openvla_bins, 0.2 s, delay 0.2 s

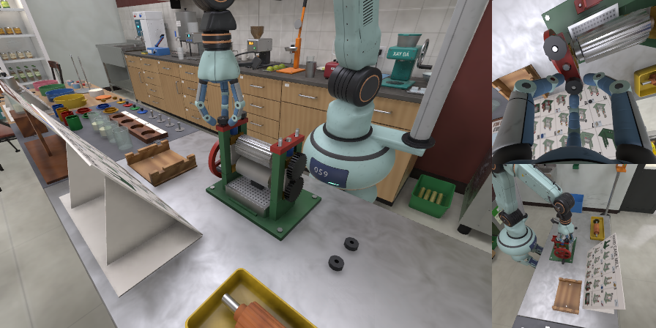R -55 -112 559, 2 85 53, -8 53 -85, 35, tips 0 -26 147, 22 13 147, -22 13 147. Base. Camera 424, -1 -85 -52

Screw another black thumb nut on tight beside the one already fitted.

128 128 128 125 50 80 51 128 132 128 124 126 128 131 126 128 128 128 128
